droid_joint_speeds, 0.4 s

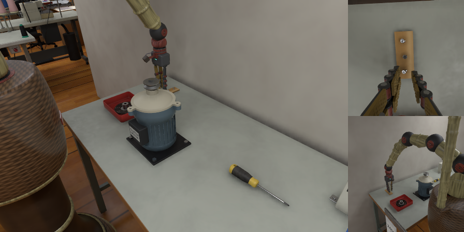R joints -22 64 16 64 0 36 9, 689 269 55, -1 0 -100, 22 -98 0, 24. Torso joints 377. Base. Camera 278 -806 623, 33 76 -55, 90 -43 -5

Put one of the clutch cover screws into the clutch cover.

[0.01, 0.11, 0.00, -0.09, 0.01, -0.03, -0.52, 0.95, 0.000, 0.000, 0.000, 0.000]
